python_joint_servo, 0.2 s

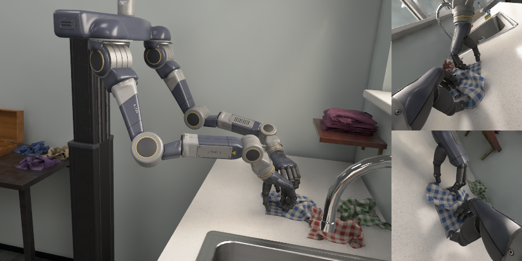R joints 25 40 -50 60 42 -53 -26, 616 -129 932, 4 -3 -100, 79 61 1, 36, tips 15 21 124, 21 72 125, 4 72 125, -13 73 122, -28 75 109. L joints -5 41 -5 40 59 -54 -76, 634 -6 941, 16 -30 -94, -46 82 -34, 39, tips 15 -20 124, 21 -73 125, 4 -74 125, -12 -74 122, -28 -76 109. Torso joints 747. Base. Camera 596 -1188 1442, -23 94 -25, 97 25 5
right.servo_j([0.432, 0.694, -0.871, 1.055, 0.736, -0.920, -0.457])
right.gripper.move(0.036)
right.move_thumb(0.015, 0.021, 0.124)
right.move_index(0.021, 0.072, 0.125)
right.move_middle(0.004, 0.072, 0.125)
right.move_ring(-0.013, 0.073, 0.122)
right.move_little(-0.028, 0.075, 0.109)
left.servo_j([-0.079, 0.712, -0.085, 0.699, 1.028, -0.942, -1.332])
left.gripper.move(0.039)
left.move_thumb(0.015, -0.020, 0.124)
left.move_index(0.021, -0.073, 0.125)
left.move_middle(0.004, -0.074, 0.125)
left.move_ring(-0.012, -0.074, 0.122)
left.move_little(-0.028, -0.076, 0.109)
torso.move(0.747)
base.move(0.000, 0.000, 0.000)

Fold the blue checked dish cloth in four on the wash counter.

right.servo_j([0.430, 0.690, -0.871, 1.046, 0.737, -0.908, -0.464])
right.move_little(-0.028, 0.074, 0.109)
left.servo_j([-0.082, 0.710, -0.082, 0.688, 1.031, -0.928, -1.338])
left.move_ring(-0.012, -0.073, 0.122)
left.move_little(-0.027, -0.075, 0.109)
